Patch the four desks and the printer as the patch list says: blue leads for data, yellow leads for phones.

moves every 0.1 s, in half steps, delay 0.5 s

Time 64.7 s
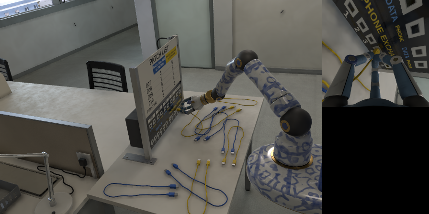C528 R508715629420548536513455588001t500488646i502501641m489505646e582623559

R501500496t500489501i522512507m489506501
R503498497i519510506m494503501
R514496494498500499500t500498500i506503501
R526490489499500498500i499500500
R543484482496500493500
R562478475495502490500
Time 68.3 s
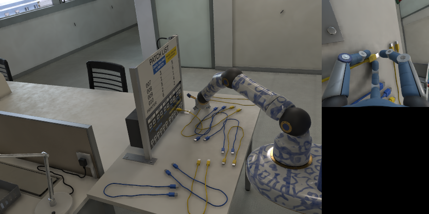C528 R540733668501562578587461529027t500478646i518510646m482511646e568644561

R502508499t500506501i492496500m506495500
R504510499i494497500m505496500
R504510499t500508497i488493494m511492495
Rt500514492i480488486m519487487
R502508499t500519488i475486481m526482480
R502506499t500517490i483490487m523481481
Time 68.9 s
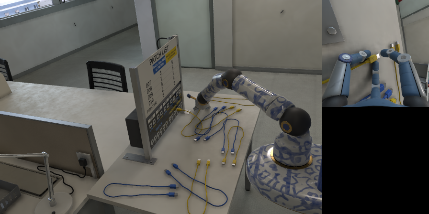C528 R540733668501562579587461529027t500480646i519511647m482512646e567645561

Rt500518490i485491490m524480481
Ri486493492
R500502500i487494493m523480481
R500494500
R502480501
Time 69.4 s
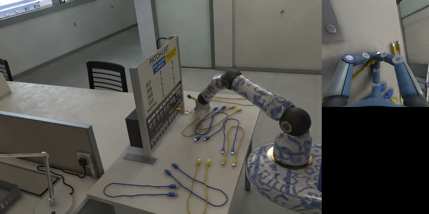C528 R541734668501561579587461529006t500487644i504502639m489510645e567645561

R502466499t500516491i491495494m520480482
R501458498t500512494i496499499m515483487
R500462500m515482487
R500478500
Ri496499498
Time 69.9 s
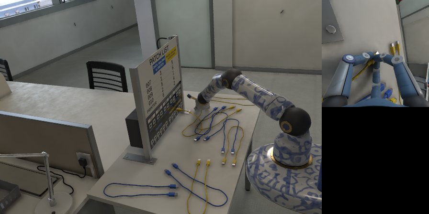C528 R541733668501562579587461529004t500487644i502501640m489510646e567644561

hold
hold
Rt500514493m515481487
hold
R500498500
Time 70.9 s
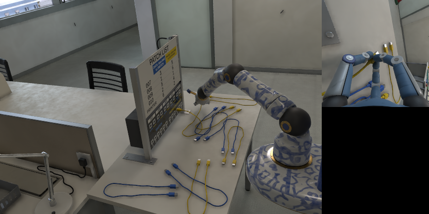C528 R541725668501562579587461529005t500486645i502502640m488509646e570638560

R494454444518462501500t499519489i493496496m520478481
R489456434510452501500t499521487i491495494m522476478
R486454427504446501500t499521487
R485452425500442500500t499521487
R485452425499440498500t499521487i492496495
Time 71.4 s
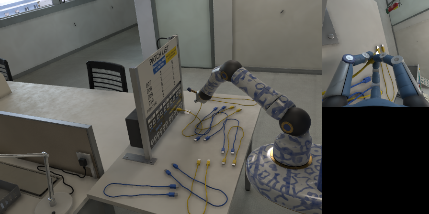C528 R541715663496548588585456528005t500486645i502502640m488509646e565631553

R485452425497440497500
R485450426495440496500
R486450429495440494500e603476489
R486450429497440495500t499521487i493496496m523475477e597486491
R475456436501442498500e576500498
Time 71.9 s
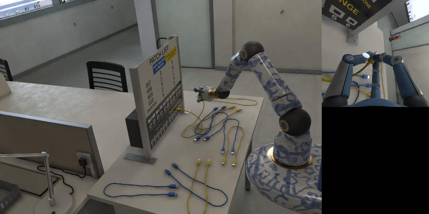C528 R536703644456543579565454561004t500486645i502501640m488508646e586612552

R456468451502446501500e536514513
R437486475500456500500t499521487i494497496e496524526
R426506503500474500500
R431520521t499517490i499500500m518477481
R445520523501498502500t499517490m518478482
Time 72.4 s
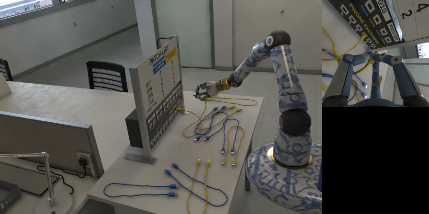C528 R530690622424547545522454586004t500486645i502501640m488508646e612603549

R461514520t499520488i497498498m521476479
R473510515t499522486i494497496m523475476
R483506507t499518489i499499499m518477481
Rt499515492i502501501m516479484
R499498502t499514492
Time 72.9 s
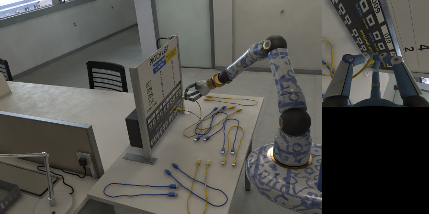C528 R513690619415547523499454589005t500486645i502501641m488508646e611609555

Rt499516491
Rt499516491i501500501
R496500501t499516491m516480485
R486498506499504496500t499516491i500499500
R478498510498506493500t499514493i502500501m513482488
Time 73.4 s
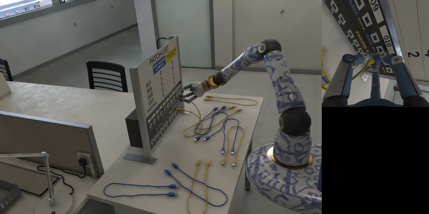C528 R508692621415546524499454589005t500486645i503502641m489508645e607614559

R481498507499504496500t499516492i499498499m515481486
R488498505t499516492
R491500503500502500500t499511495i499500499m510484491
R491500503t499511494i498500498m511484490
R491498503t499513493i495498496m513483488
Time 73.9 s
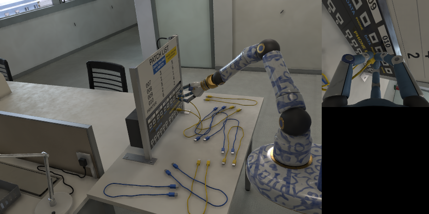C528 R506692622416548525500454589006t500486645i505503642m489509645e605614559

R490498505t499516491i492496495m516481486
Rt499519489i489494492m520481483
Rt499520488m522480481
Rt499521487i490494492m523480480
Rt499521488
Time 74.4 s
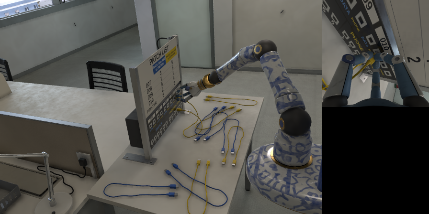C528 R504692623417549526501454589006t500485645i504502641m489508645e602614559

Rt499521488
R494502500
R489502503
R486500504
hold
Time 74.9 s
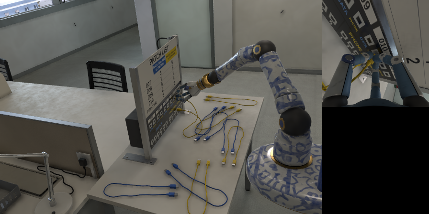C528 R503692624417549526501454589004t500486645i501501639m488508645e601615559

R489500503
hold
Rt499520489
R489502503
Rt499520488i491494493
R487502502
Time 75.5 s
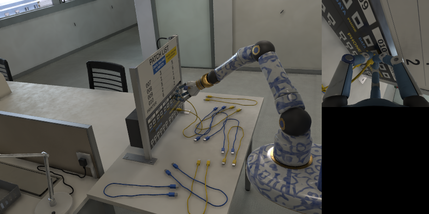C528 R502692625417549526501454589004t500486645i501500639m488508645e600615559

hold
Rt499520489
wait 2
R491502502t499513494i494496496m515488490
R496502499t500502499i499499499m503498499
R499502498t500499500i501500500m499500500
R501502496t500499500i501501500m499500500
R511502493499502502500
R522502488499504502500
R530502484499510502500
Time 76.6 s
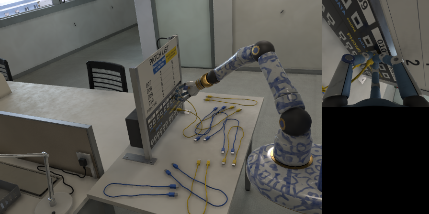C528 R502692625417550526501454589004t500485645i501500639m488507645e599615559

R528504483499512504500
R516504488499512504500m501498499
R506504495499510502500t500499500i507504503m499500500e507498498
R501504498499506502500t500498501i510506506m498501501
Ri511506506
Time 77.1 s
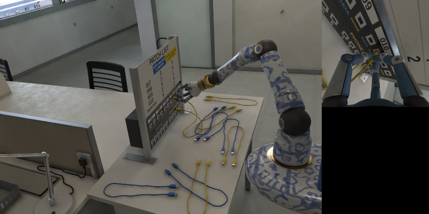C528 R505692623417549528504454589008t500484645i502501639m486510646e602614558

Rt500498501i509505505m498501501
hold
Rt500502501i501500502m502499501
Rt500504500i497499501m504498500
Rt500505500i496498500m504497500
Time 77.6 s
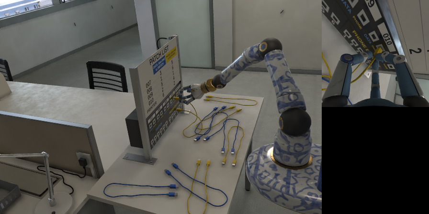C528 R508693621419546536513455588014t500483646i509505643m485508646e607612558

Rt500505500i495498500m505497500
Rt500504498i495497497m506497497
Rt500502500i499499500m502499500
Rt500504499i495497498m506497497
Rt500509496i489494494m512493493
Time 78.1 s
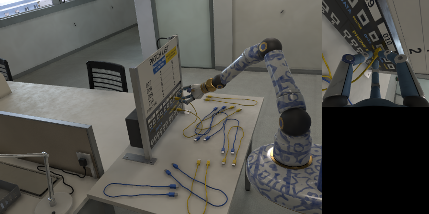C528 R508693621419546536513455588015t500484647i513508647m487508647e607612558

R498500501t500514492i482490488m519489487
R495500503t500508495i489493493m512493492
R491500503t500503499i495497498m506496497
R488500505
R486502504
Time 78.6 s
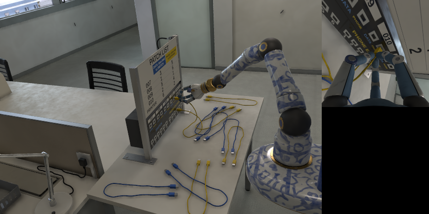C528 R508693621419546536513455588005t500490646i508505646m491506646e607612558

R484502506t500505498i494497497
R482502505t500506497i494497496m509496496
R482502505t500507496i494497496m510496495
R484500506500500500500t500506497i497498498m508497496
Rt500505498i498499500
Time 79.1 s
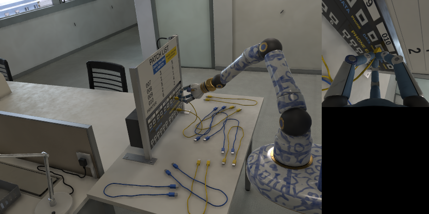C528 R508693622419546536513455588004t500490646i508504645m491504646e607613558

Rm508498497
R485502502i498500500
hold
hold
R482502503
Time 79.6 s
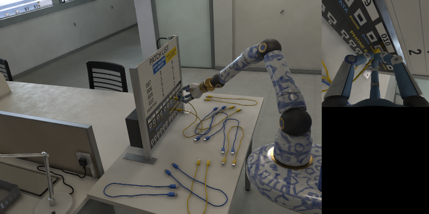C528 R506693623419547536513455588003t500489646i505502643m489504646e606614558

hold
R480502504
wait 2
R478502504
hold
R475502505
R475502505
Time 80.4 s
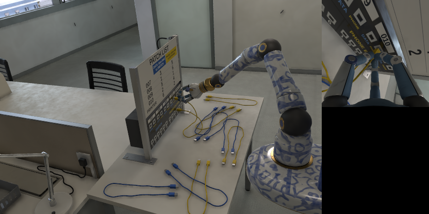C528 R506693623420547536513455588003t500488646i505502644m489504646e606614559

hold
hold
hold
R489504501t500503498i500499499m507496496
R494504500t500496500i507503501m500500498
R496504499t500488501i514507502m493505499
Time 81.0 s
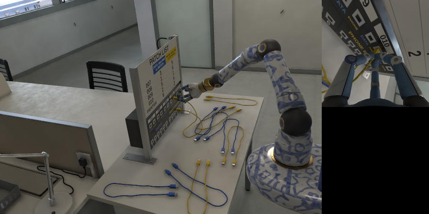C528 R505692623419547536513455588004t500489646i504503644m488506647e605614559

R499502498t500486502i516508503m490506500
R504502495t500488501m489506501
R507500496t500495500
R514496494499500498500m497501500
R524490489497500495500i501501500
R541484481498500493500m501500500
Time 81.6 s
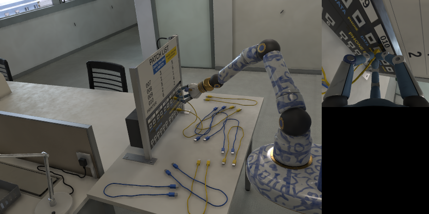C528 R505693623419547536513455588011t500486645i510506645m488507646e605614559

R557480476496500493500
R574476468497498495500
R585478461501490502500
R571498459506470516500
R551520463508452530500
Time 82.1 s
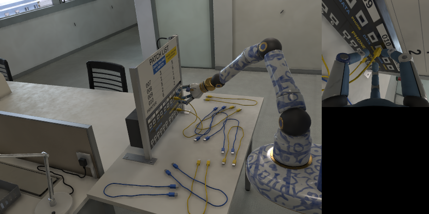C528 R508692621420548535512456589034t500475646i521512647m478513646e607612557

R531536472506442537500
R519544472504436537500
R510546474499434525500e501608573
R506544473500434508500
R506544473502434494500
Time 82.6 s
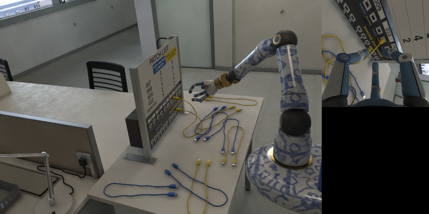C528 R526687612416547528505455589034t500475646i522513647m478513646e620604549

R504542472505436483500
R502540471513438477500
R502540471519436472500
R500542471523436473500e395530502
R498548470526440476500e388522491
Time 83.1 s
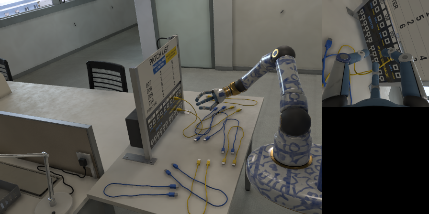C528 R531697603406524476467451581034t500475646i522513647m478513646e624627567

R493560467524454482500e404514486
R490566470519472487500e427510484
R492560479513486491500e448508486
R491544487e465510492
R495524494
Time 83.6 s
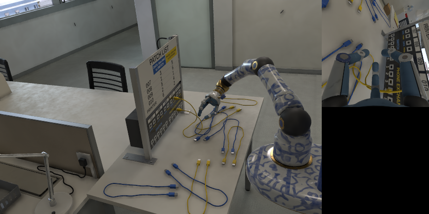C528 R534709595440546435420455541034t500475646i522513647m478513646e602639571

R501508498502500499500
hold
hold
R471514479498502499500t500502500i499499500m501499500
R446526459498506499500t500503499i495497498m504497498
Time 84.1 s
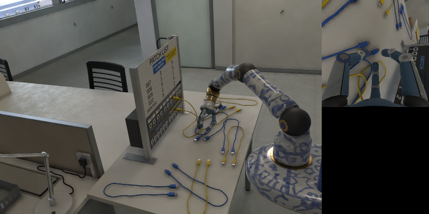C528 R533724588462561430409460514034t500475646i522513647m478513646e584642568

R455532463t500501500i499499500m501499500
R480530484t500504499i495497498m505497498
R493526496t500499501i501501501m499501501
R497518497
hold
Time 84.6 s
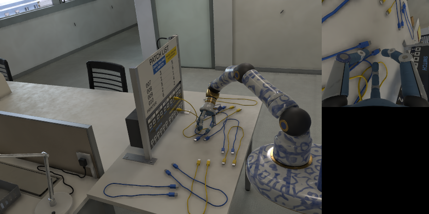C528 R531726586462562431409461514034t500475646i522513647m479513646e582642568

Rm497501501
R498508499t500495502i501500500m497500501
Rt500494502m496500501
Rt500498502i498498500m499498501
Rt500505502i493496500m505496501
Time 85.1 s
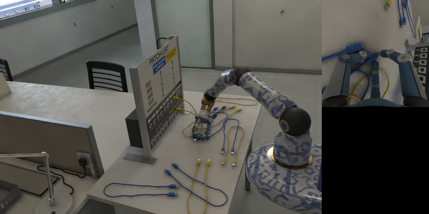C528 R525733581461562432409461516026t500480645i519511646m482511646e578645567

R496510501t500509501i490494500m508494500
R496510499t500503499i493496497m506495497
Rt500511494i482490489m517487489
R499508498t500519489i474485481m527481480
Rt500521489i476487483m527480480
Ri479488485
hold
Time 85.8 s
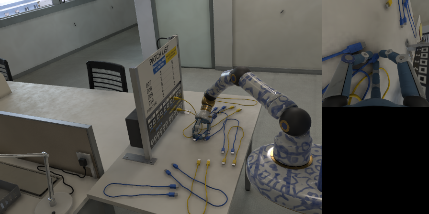C528 R525734581461562432409461517017t500486646i515508647m486511647e578645567

R501502498
R501494498
R500480500
R500466500
R500460500t500514492i490494493m519483485
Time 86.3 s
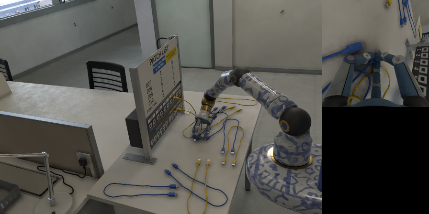C528 R525734581461561432410461517006t500489645i506503642m489511646e578645567

R500462500t500513493i491495494m518484487
R500478500
hold
hold
R502484501e510490501
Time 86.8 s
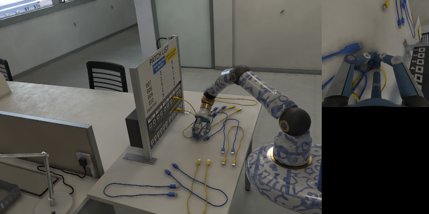C528 R525730581461562432409461517004t500489645i502502641m490511646e578642566

R501464502
R503440505499502502500
R502426507498506501500
R501428504497526503500
R495444503494548505500
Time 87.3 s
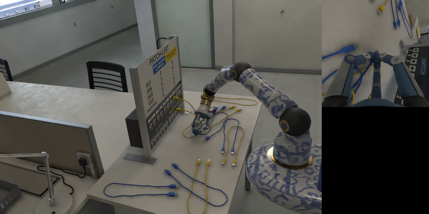C528 R525725581461562432409461516004t500488645i503501641m490511646e578639565

R492466498492562506500t500517490i488494491m520483484
R489486497491566508500t500514492i490495494m518484487e547436470
R489494497493566508500t500517490i488494491m520482484
R489494495495566509500t500519489i486492489m523481482
R488496492497566510500t500521487i483491487m525480479
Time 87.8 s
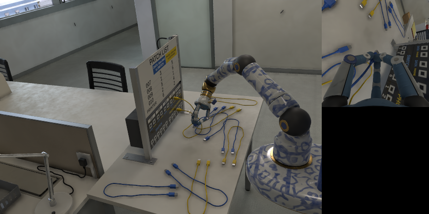C528 R524710582454561435412460525004t500488646i503501641m490511646e583627562

R488498492497566510500
R486496492499566510500
R481498492499564510500i484491487
R463510499501560511500
R445524510503552511500
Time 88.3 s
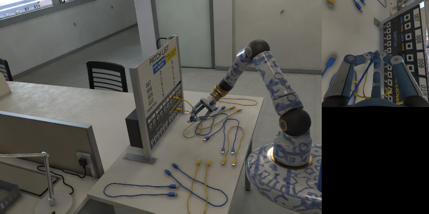C528 R520705582420553470445458572004t500488645i503501641m490511646e594610553

R433534522503534509500
R429538527504516507500
R438532525
R452524521503500505500
R467514513
